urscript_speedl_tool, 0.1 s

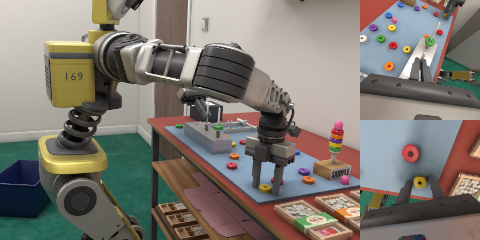R 227 363 791, 0 100 0, 73 0 -69, 44. L 102 277 1172, 46 64 -61, -80 0 -60, 5. Base. Camera 386, 1 25 97, 100 -4 0

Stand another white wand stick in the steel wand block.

speedl(in_tool([0.003, -0.003, 0.002, 0.00, 0.00, 0.00]), a=5) # right
rq_move(199) # right
speedl(in_tool([0.004, -0.002, -0.001, 0.01, 0.02, 0.00]), a=5) # left
rq_move(205) # left
set_base([0.000, 0.000, 0.00])
